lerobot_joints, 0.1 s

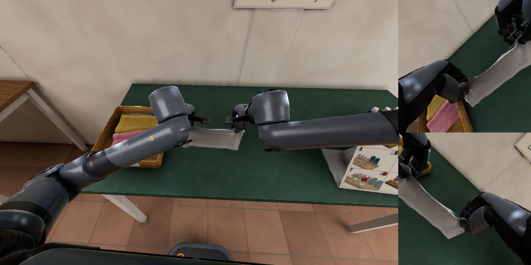R joints 93 75 -106 136 43 -57 93, 512 -105 200, 1 0 -100, 99 13 1, 1, tips 18 43 121, 25 61 125, 6 60 125, -13 54 121. L joints 33 39 -44 131 23 -98 61, 502 73 199, -1 1 -100, -100 7 1, 0, tips 18 -45 120, 25 -61 124, 6 -60 124, -13 -55 121. Torso joints 699. Base. Head 4 50. Camera 127 5 630, 64 5 -77, 7 -100 0
{"right_j1.pos": 93.4, "right_j2.pos": 74.8, "right_j3.pos": -105.7, "right_j4.pos": 136.3, "right_j5.pos": 42.6, "right_j6.pos": -57.2, "right_j7.pos": 92.8, "right_grip.pos": 1, "right_thumb_x.pos": 17.6, "right_thumb_y.pos": 42.9, "right_thumb_z.pos": 121.2, "right_index_x.pos": 24.8, "right_index_y.pos": 61.2, "right_index_z.pos": 124.7, "right_middle_x.pos": 5.6, "right_middle_y.pos": 60.2, "right_middle_z.pos": 124.9, "right_ring_x.pos": -13.2, "right_ring_y.pos": 54.0, "right_ring_z.pos": 121.3, "left_j1.pos": 33.1, "left_j2.pos": 39.3, "left_j3.pos": -43.9, "left_j4.pos": 130.8, "left_j5.pos": 22.9, "left_j6.pos": -98.3, "left_j7.pos": 61.1, "left_grip.pos": 0, "left_thumb_x.pos": 18.0, "left_thumb_y.pos": -45.3, "left_thumb_z.pos": 119.7, "left_index_x.pos": 24.8, "left_index_y.pos": -61.4, "left_index_z.pos": 124.0, "left_middle_x.pos": 5.6, "left_middle_y.pos": -60.1, "left_middle_z.pos": 123.9, "left_ring_x.pos": -13.3, "left_ring_y.pos": -55.5, "left_ring_z.pos": 120.9, "t1.pos": 699.4, "forward.pos": 0.0, "left.pos": 0.0, "turn_left.pos": 0.0, "pan.pos": 4.1, "tilt.pos": 50.0}

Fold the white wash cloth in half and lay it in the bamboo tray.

{"right_j1.pos": 93.5, "right_j2.pos": 73.7, "right_j3.pos": -105.4, "right_j4.pos": 136.1, "right_j5.pos": 42.9, "right_j6.pos": -57.8, "right_j7.pos": 93.3, "right_grip.pos": 0, "right_thumb_x.pos": 20.8, "right_thumb_y.pos": 67.2, "right_thumb_z.pos": 108.9, "right_index_x.pos": 22.8, "right_index_y.pos": 41.6, "right_index_z.pos": 116.7, "right_middle_x.pos": 5.6, "right_middle_y.pos": 49.5, "right_middle_z.pos": 120.2, "right_ring_x.pos": -13.3, "right_ring_y.pos": 54.4, "right_ring_z.pos": 121.3, "left_j1.pos": 32.3, "left_j2.pos": 40.1, "left_j3.pos": -43.2, "left_j4.pos": 131.3, "left_j5.pos": 23.2, "left_j6.pos": -97.9, "left_j7.pos": 60.6, "left_grip.pos": 0, "left_thumb_x.pos": 21.1, "left_thumb_y.pos": -65.3, "left_thumb_z.pos": 109.6, "left_index_x.pos": 23.8, "left_index_y.pos": -43.4, "left_index_z.pos": 117.0, "left_middle_x.pos": 5.6, "left_middle_y.pos": -51.4, "left_middle_z.pos": 120.0, "left_ring_x.pos": -13.4, "left_ring_y.pos": -55.4, "left_ring_z.pos": 120.9, "t1.pos": 699.4, "forward.pos": 0.0, "left.pos": 0.0, "turn_left.pos": 0.0, "pan.pos": 4.2, "tilt.pos": 50.0}
